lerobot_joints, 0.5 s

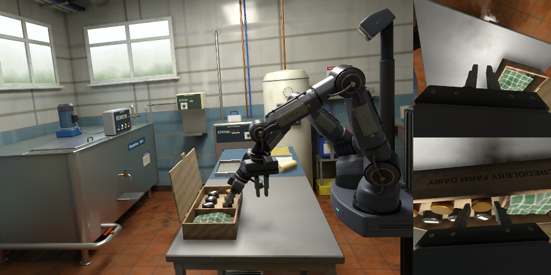R joints -40 62 -31 86 -23 13 45, 631 -27 920, 56 0 -83, 0 100 0, 50. L joints -16 23 -24 94 -6 62 -83, 473 259 1051, 2 -10 -100, 98 19 0, 18. Torso joints 561. Base. Camera 468 1398 1433, 16 -98 -15, -99 -15 -8
{"right_j1.pos": -39.7, "right_j2.pos": 61.7, "right_j3.pos": -30.8, "right_j4.pos": 86.2, "right_j5.pos": -22.6, "right_j6.pos": 12.9, "right_j7.pos": 44.8, "right_grip.pos": 45, "left_j1.pos": -15.6, "left_j2.pos": 23.2, "left_j3.pos": -23.9, "left_j4.pos": 93.7, "left_j5.pos": -5.7, "left_j6.pos": 62.3, "left_j7.pos": -83.1, "left_grip.pos": 16, "t1.pos": 561.1, "forward.pos": 0.0, "left.pos": 0.0, "turn_left.pos": 0.0}

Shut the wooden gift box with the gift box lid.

{"right_j1.pos": -40.8, "right_j2.pos": 53.5, "right_j3.pos": -29.2, "right_j4.pos": 82.7, "right_j5.pos": -23.0, "right_j6.pos": 22.5, "right_j7.pos": 40.9, "right_grip.pos": 50, "left_j1.pos": -15.6, "left_j2.pos": 23.2, "left_j3.pos": -23.9, "left_j4.pos": 93.7, "left_j5.pos": -5.7, "left_j6.pos": 62.3, "left_j7.pos": -83.1, "left_grip.pos": 16, "t1.pos": 561.1, "forward.pos": -0.1, "left.pos": 0.1, "turn_left.pos": 0.0}
